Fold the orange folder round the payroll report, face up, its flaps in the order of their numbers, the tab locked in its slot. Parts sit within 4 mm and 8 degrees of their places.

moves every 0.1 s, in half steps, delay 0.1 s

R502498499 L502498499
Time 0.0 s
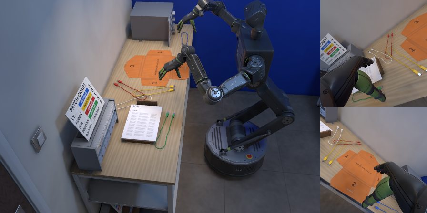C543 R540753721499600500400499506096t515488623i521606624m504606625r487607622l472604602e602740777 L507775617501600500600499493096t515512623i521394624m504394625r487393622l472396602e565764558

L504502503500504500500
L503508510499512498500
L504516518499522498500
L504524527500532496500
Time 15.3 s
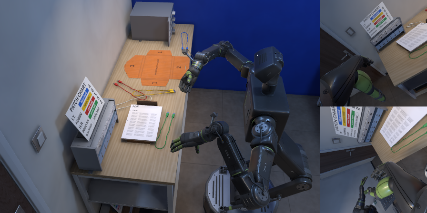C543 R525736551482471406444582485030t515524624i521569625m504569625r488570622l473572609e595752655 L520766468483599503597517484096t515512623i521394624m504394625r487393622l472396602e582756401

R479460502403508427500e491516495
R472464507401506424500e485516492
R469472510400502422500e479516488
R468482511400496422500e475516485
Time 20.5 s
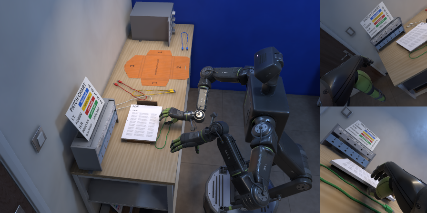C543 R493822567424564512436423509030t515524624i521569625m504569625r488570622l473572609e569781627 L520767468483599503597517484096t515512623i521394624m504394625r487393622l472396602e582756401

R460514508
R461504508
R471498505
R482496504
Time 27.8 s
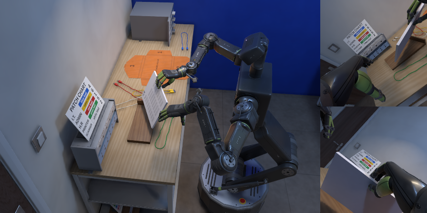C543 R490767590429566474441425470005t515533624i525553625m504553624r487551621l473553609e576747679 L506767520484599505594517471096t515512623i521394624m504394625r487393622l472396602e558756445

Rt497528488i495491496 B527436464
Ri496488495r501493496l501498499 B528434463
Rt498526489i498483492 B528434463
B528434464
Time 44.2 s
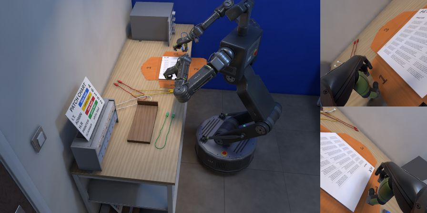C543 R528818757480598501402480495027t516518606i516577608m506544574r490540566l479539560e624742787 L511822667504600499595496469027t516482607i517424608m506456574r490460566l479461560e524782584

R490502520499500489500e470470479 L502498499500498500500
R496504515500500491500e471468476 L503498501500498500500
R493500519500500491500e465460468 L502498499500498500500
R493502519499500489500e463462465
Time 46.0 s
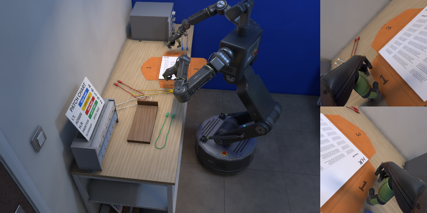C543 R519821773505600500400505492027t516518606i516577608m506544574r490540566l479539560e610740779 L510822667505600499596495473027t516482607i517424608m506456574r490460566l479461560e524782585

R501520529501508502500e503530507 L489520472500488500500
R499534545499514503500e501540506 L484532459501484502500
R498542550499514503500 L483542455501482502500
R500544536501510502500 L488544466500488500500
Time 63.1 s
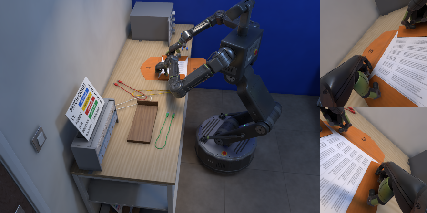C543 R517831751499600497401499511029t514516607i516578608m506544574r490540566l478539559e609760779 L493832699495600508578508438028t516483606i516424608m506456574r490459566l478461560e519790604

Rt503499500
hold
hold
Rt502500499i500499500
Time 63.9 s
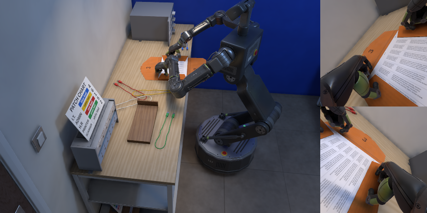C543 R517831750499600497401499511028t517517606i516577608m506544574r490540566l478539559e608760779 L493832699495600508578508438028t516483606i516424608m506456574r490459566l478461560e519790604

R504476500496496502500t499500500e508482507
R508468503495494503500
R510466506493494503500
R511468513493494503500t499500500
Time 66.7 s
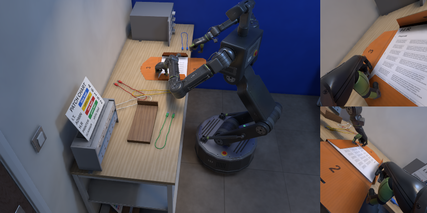C543 R562817748469595494406468485028t516517606i516576608m506544574r490540566l478539559e664761791 L493832699495600508578508438028t516483607i516424608m506456574r490459566l478461560e519791604

R573534485499496512500
R553550485497498512500 Lt501501500
R535552490498498510500
R523542493498498505500
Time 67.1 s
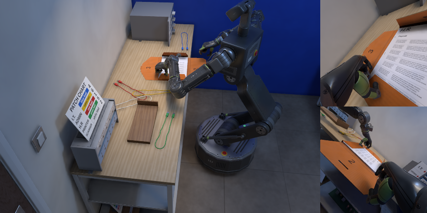C543 R578824745459591492411458483028t516517606i516576608m506544574r490540566l478539559e683765785 L493832699495600508578509438027t516482606i516424608m506456574r490459566l478461560e519791604

R510524497499500503500
hold
Lt501502501
R497500499
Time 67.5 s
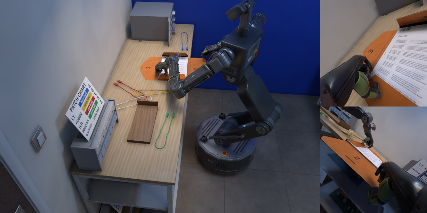C543 R581830744457590491412456483028t516517606i516576608m506544574r490540566l478539559e686768783 L493832699495600508578509438027t516482606i516424608m506456574r490459566l478461560e519791604

hold
hold
Lt502501500
hold
hold
R496498500
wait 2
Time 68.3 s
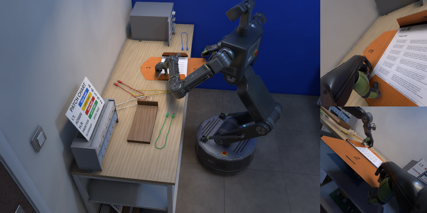C543 R581830744457590491412456483028t516517606i516576608m506544574r490540566l478539559e686768783 L493832699495600508578509438028t516483606i516424608m506456574r490459566l478461560e519791604

hold
R492520497
R481538493
R464532491
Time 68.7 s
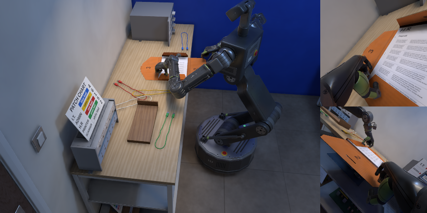C543 R581831744457590491412456483028t516517606i516576608m506544574r490540566l478539559e685770783 L493832699495600508578509438028t516483606i516424608m506456574r490459566l478461560e519791604

R450514489
R453494490501500497500
R463478493502502495500t500499500i500502499e454490515
R475464499503506492500e466474517 Lt501502501
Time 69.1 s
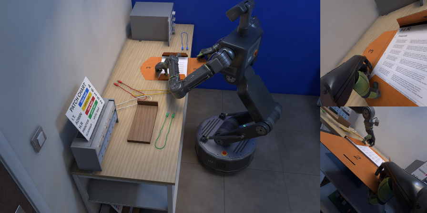C543 R571835741458590492411457483028t516517606i516576608m506544574r490540566l478539559e676776785 L493832699495600508578509438028t516483606i516424608m506456574r490459566l478461560e519791604

R481454502502510490500t500496503i499504503e469470515
R480444505503512488500t500496503e468468516
R476436505504514485500t498495505i499504506e458460518
R469434509502516481500t498495506e446458517
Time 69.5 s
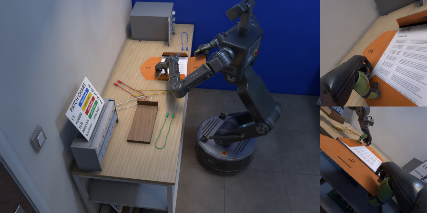C543 R568826742463593495408463488034t517513609i515580610m506544574r490540566l478539559e669770788 L493832699495600508578509438028t516483607i516424608m506456574r490459566l478461560e519790604

R459434511502516477500t497495507i500504507
R448438516500516473500t497496507i500503505
R438444519501516470500t496500505i500503506
R433454521499516471500t498501505i500503505
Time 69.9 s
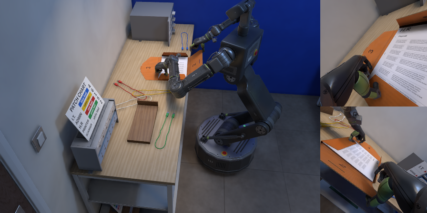C543 R559812745481598500402481501046t514504618i515586618m506544574r490540566l478539559e655761792 L493832699495600508578509438028t516483607i516424608m506456574r490459566l478461560e519790604

R429464523499518471500t499503504i500503505 Lt501501500
R429476523498520472500t500504504i500504504
R433488521498518472500t496505503i500505503e412470478
R442500522497516470500t501502502e422478477
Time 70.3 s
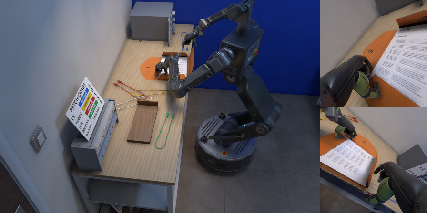C543 R546805750502600499401502514048t513504623i514591624m506544574r490540566l478539559e635752790 L493832699495600508578509438028t516483606i516424608m506456574r490459566l478461560e519790604

R451508522495516471500t502500501i500503501e427486473
R460514517495512471500t503496500i500503500
R466516512495508471500t503494500i501504500
R470514506494500474500t502492500i500505500
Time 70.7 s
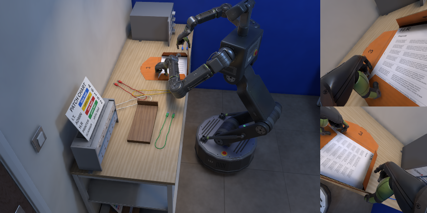C543 R537807754524597494406525523053t514502624i514596626m506544574r490540566l478539559e619749785 L493832699495600508578508438027t516482606i516424608m506456574r490459566l478461560e519790604

R474516497495494476500t502494500i500503500
R478516491496488478500t501495500i500503500
R478518486497484479500t502496499i501503499 Lt500502501
R475516485497484484500i500503499
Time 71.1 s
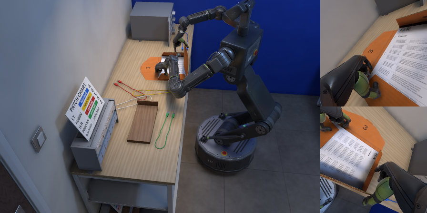C543 R532810753542591492411543517065t515492624i515601625m506544574r490540566l478539559e607750779 L493832699495600508578508438028t516483606i516424608m506456574r490459566l478461560e519790604

R473516486498486487500
R471514490500488491500t501501500i500505498
R471514490502490495500t501503501
R470514492502494499500t501503501i501504499
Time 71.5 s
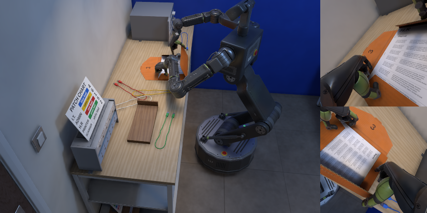C543 R526813751551586495414551507067t516490623i515601625m506544574r490540566l478539559e597753771 L493832699495600508578508438028t516483607i516424608m506456574r490459566l478461560e519790604

R469514495502496504500t501504501i501506498 Lt500501500
R471514496501498506500t501504501
R473514495501498511500t501504501
R477516498502498517500t501502500
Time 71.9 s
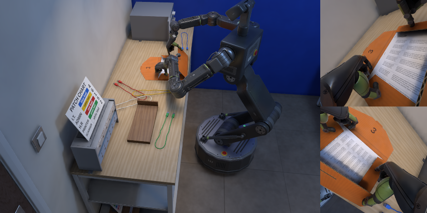C543 R521816750549587497413549505066t516492623i516604624m506544574r490540566l478539559e592755765 L493832699495600508578508438028t516483606i516424608m506456574r490459566l478461560e519790604

R480516496501496524500i500504499
R485516496501496529500t502502500e526508527
R491516495500494533500t502502500i499503499e535504536
R498516492500490533500t503501500e541510538
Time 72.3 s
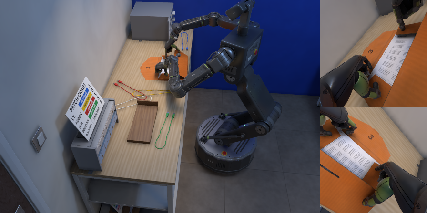C543 R515820749532595499405532502068t516492623i516606623m506544574r490540566l478539559e595757768 L493832699496600508578508438028t516483606i516424608m506456574r490459566l478461560e519790604

R507516488498488532500
R514510487498484532500i500498501
R518512487497480530500i500497501
R522510485494478529500
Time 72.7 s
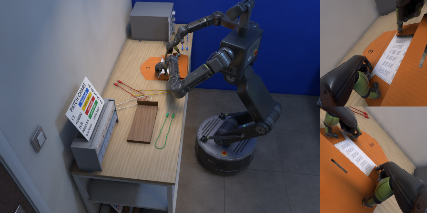C543 R515822747511599501401511493067t517493623i515607623m506544574r490540566l478539559e604760776 L493832699495600508578508438028t516483606i516424608m506456574r490459566l478461560e519790604

R523506487494476529500 Lt500501501
R530502488495474527500
R534500488493470523500
R539500488493470517500
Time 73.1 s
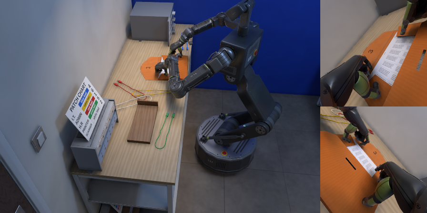C543 R519823743489599498404489473065t517494623i515604624m506544574r490540566l478539559e614765782 L493832699495600508578508438028t516483607i516424608m506456574r490459566l478461560e519790604

R540500492494470512500t501499500
R541502493499470503500
R542504495502472495500e520490510
R540506496505478491500
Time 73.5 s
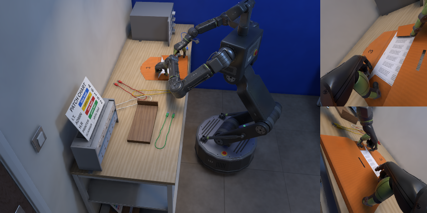C543 R527822741484599493413483453064t517495623i515604624m506544574r490540566l478539559e623766785 L493832699495600508578509438028t516483607i516424608m506456574r490459566l478461560e519790604

R542508500506484488500
R542506500506490488500t498497501i501499501 Lt499501500
R542504500506496488500t497496500i501498501
R542504500507500488500i501497501
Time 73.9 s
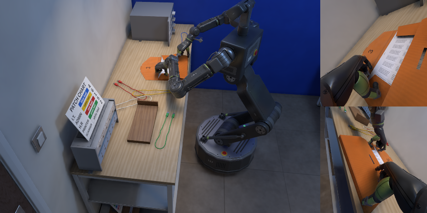C543 R536824741492600495418491444069t517491624i515606623m506544574r490540566l478539559e626764787 L493832699495600508578508438028t516483606i516424608m506456574r490459566l478461560e519790604

R539506499506500490500i501497501 Lt499501501
R528510498505500493500i501496501
R515512499504500494500 L500514496t500501501
R506512499 L500506496
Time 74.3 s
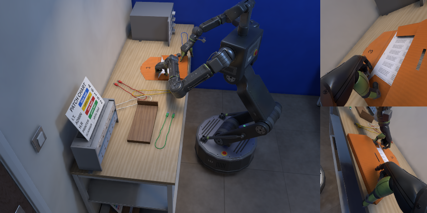C543 R543825741498600499417498444070t515490623i515606623m506544574r490540566l478539559e629762788 L493832700495600508578509438027t515482606i516424608m506456574r490459566l478461560e519790604

R502514499i501495502 L500496496
Ri501494502 L496478495501502502500
L484464494501506502500t499501500
R504504500 L458468491498514501500
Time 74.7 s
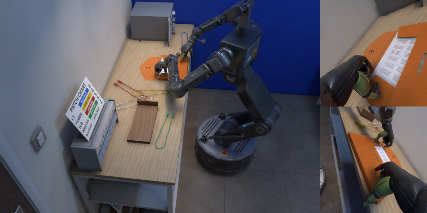C543 R543826741498600499417498444070t515490623i515605624m506544574r490540566l478539559e629762788 L492829699495600508578508438028t516483607i516424608m506456574r490459566l478461560e519790604

Ri501494502 L430480487496524500500t500500499
Ri501494502 L411490485496530500500t501499500
Ri501492502 L402496485496532500500t501499500
Ri501491502 L400500486496530500500
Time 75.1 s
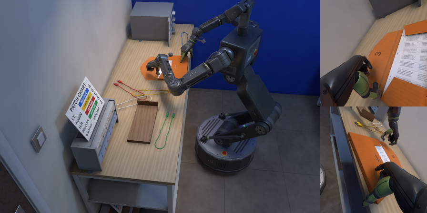C543 R543826741498600499417498444070t515490623i515605624m506544574r490540566l478539559e629762788 L476826696497600505565506425028t516483607i516424608m506456574r490459566l478461560e516784603

Ri501490502 L406504490496526500500
Ri500489503 L425516496498518501500
Ri501488503 L445528502501510502500
Ri501486503 L472534502502506504500
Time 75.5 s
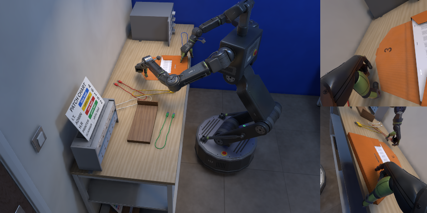C543 R543826741498600499417498444069t515490623i515604624m506544574r490540566l478539559e629762788 L457829695499600504552504415027t516483607i516424608m506456574r490459566l478461560e513781610

Ri501486503 L494534501502504504500
L504528500502504504500
L503518501504502503500
L503508501
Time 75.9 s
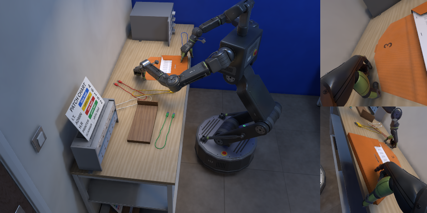C543 R543826741498600499417498444067t515490623i515600625m506544574r490540566l478539559e629762788 L454835695497600506549506413027t516482607i516424608m506456574r490459566l478461560e514784613

hold
hold
hold
Rt500499500 Lt500501500
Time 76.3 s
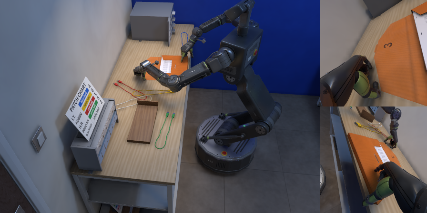C543 R543826741498600499417498444066t515490624i515600625m506544574r490540566l478539559e629762788 L454835695496600506550507413027t516482606i516424608m506456574r490459566l478461560e514784613

hold
hold
hold
hold
hold
hold
hold
hold
hold
Ri500490502
hold
hold
hold
hold
Lt501501500
hold
hold
hold
hold
hold
Ri501490502
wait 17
Lt500501501
hold
hold
Ri500490502 L504506500
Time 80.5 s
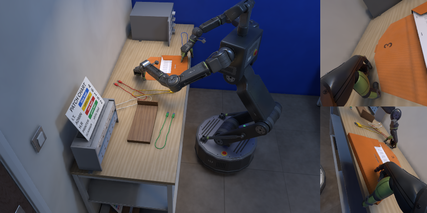C543 R543826741498600499417497444067t515489624i515599625m506544574r490540566l478539559e629762788 L454835695496600506550507413028t516483607i516424608m506456574r490459566l478461560e514784613

hold
hold
hold
hold
Lt501500500
Lt501500500
Lt500500499
hold
hold
hold
Lt501501500
hold
hold
Ri501490502
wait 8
Lt501501501
hold
hold
hold
Lt500501500
hold
hold
hold
hold
L503494501t501501500
R505510502 L504480500
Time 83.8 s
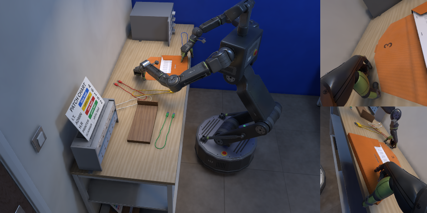C543 R543826741498600499417497444067t515489624i515599626m506544574r490540566l478539559e629762788 L454835695496600506550507413028t516483606i516424608m506456574r490459566l478461560e514784613

L516466501498500501500e494482487
R510510502 L537460502497500499500t500499500
R512510501 L564468504494500496500
R512510501 L588480507491500495500
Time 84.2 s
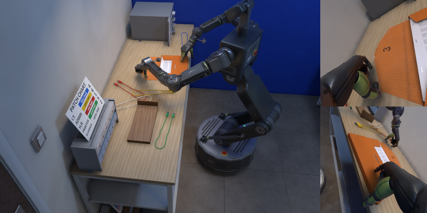C543 R543826741497600499417497444067t515489624i515599625m506544574r490540566l478539559e630763788 L459829695497600505550505413028t517483607i516424608m506456574r490459566l478461560e513781610

R512510501 L601488507488500494500
R512508501i502490502 L603486506490500494500
R513508500 L604486508490500494500
R513508500 L601490507488498494500
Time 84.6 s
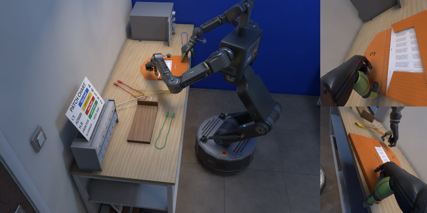C543 R544826741497600499417497444067t515489624i514600625m506544574r490540566l478539559e631763789 L480827696501600497550497413027t516482607i516424608m506456574r490459566l478461560e514781605

L595494508490498494500
L583498506492500493500
Ri503490502 L555514504
L530530501496500497500
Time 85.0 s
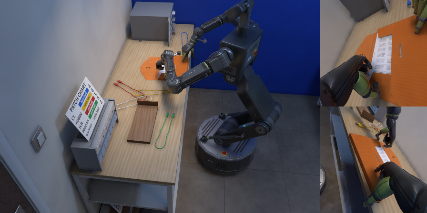C543 R545826741497600499417497444067t515489624i514600625m506544574r490540566l478539559e631762789 L499826697505599491550490414027t517482607i516424608m506456574r490459566l478461560e514782605

L512532501
L504524500
L499512494
L500502487
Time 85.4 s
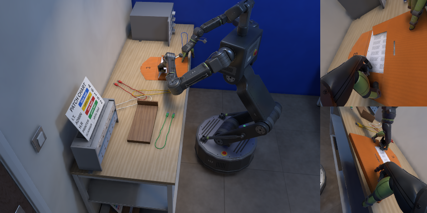C543 R545826741497600499417497444067t515489624i515599625m506544574r490540566l478539559e631762789 L502832697506599490550488414027t517482607i516424607m506456574r490459566l478461560e516784606

L501502484
L499502485t499501500
L498502487
L499502489
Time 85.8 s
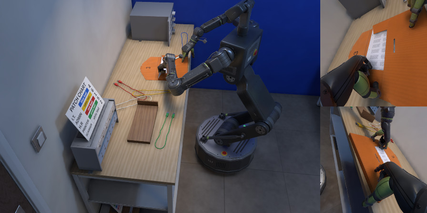C543 R545826741497600499417497444067t515489624i515600625m506544574r490540566l478539559e631762789 L501832695506599490550489414027t516482606i516424607m506456574r490459566l478461560e516784603

Li499500500
L500500496
L502498504
L502494513
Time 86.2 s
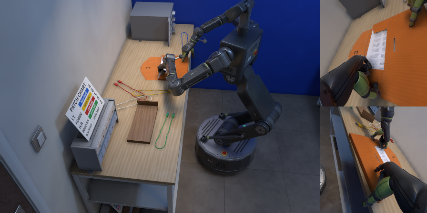C543 R545826741497600499417497444067t515489624i515599625m506544574r490540566l478539559e631762789 L501832694506599490550488414028t516483607i516423607m506456574r490459566l478461560e516784602

L502482513e492492515
L495470509
L475468503501500502500
L449472500504500505500
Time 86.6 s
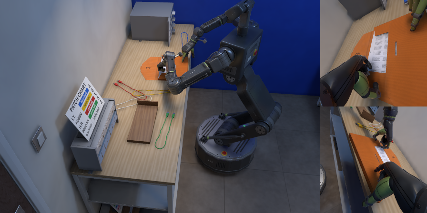C543 R545826741497600499417497444067t515489624i515599625m506544574r490540566l478539559e631762789 L500828696506599490550488414028t516483607i516423607m506456574r490459566l478461560e515782605

L422484495507498505500
L405498492509498505500
L398506491509498505500
L397506494509498505500
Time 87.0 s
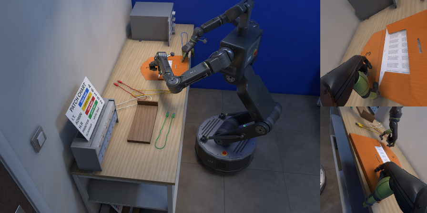C543 R545826741497600499417497444067t515489624i515599625m506544574r490540566l478539559e631762789 L482827696503600495551494414028t516483607i516423607m506456574r490459566l478461560e514780605

L399504493509498505500
L403504493508498507500
L417510494508498507500
L438518496507500505500
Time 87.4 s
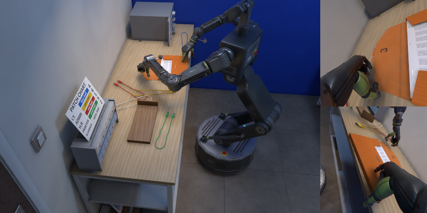C543 R545826741497600499417497444067t515489624i515599625m506544574r490540566l478539559e631762789 L460828695499600501552501415028t516483607i516423608m506456574r490459566l478461560e513781609

L468524498506502504500
L492530502504504505500
L503528501504504505500
L504518500
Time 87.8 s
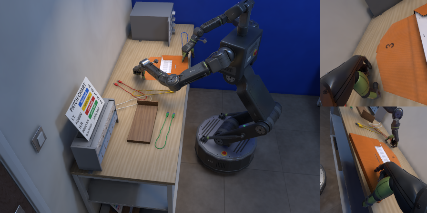C543 R545826741497600499417497444067t515489624i515599625m506544574r490540566l478539559e631762789 L454834695497600505551506414028t516483607i516423608m506456574r490459566l478461560e513783613

L504508498
hold
Lt501500500
hold
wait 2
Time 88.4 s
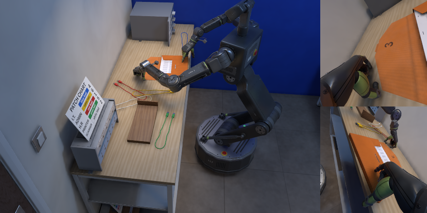C543 R545826741497600499417497444067t515489624i515599625m506544574r490540566l478539559e631762789 L454835694496600506550507414028t516483607i516423608m506456574r490459566l478461560e514784612

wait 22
Lt500501501
hold
hold
Ri501490502
hold
hold
hold
R505512502 L511504504
R505514502 L514502506
L517502507
L513502505t501500500
